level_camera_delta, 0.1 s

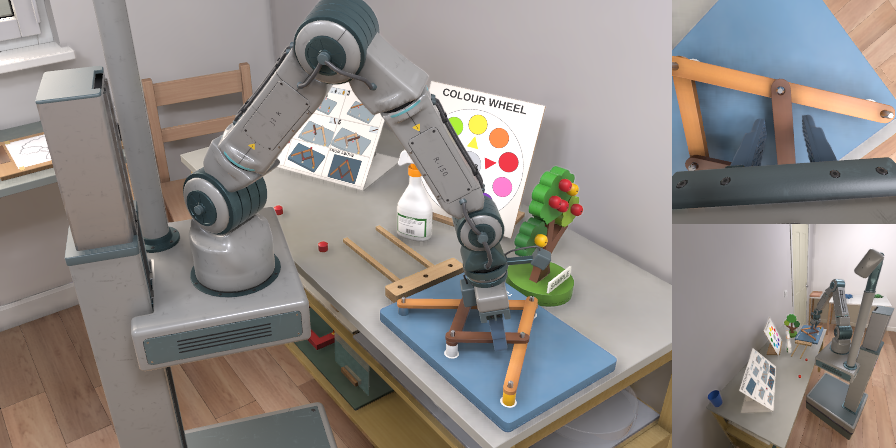R 243 784 922, 22 98 -1, -6 0 -100, 40. Camera 852, -2 52 86, 100 4 0

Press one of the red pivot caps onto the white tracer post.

R500498501500500500500
